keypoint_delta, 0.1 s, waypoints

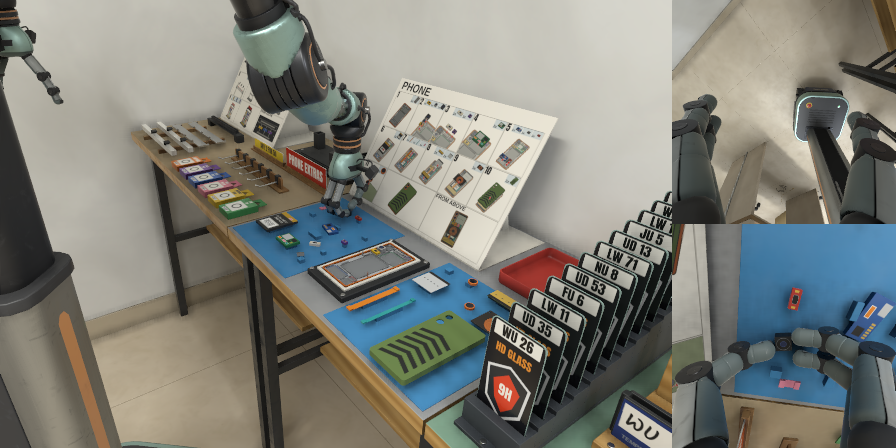R 22 493 1003, 0 100 0, -66 0 -75, 15, tips 0 -17 129, 12 15 131, -12 16 131. L -687 256 1104, 0 100 0, 99 0 -12, 126, tips 0 75 145, 12 -74 147, -12 -74 147. Base. Camera 1283, 0 46 89, 100 0 0

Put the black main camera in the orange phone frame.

R500502500503500503497500497t500500500i500500500m500500500 L500500500 B500500500
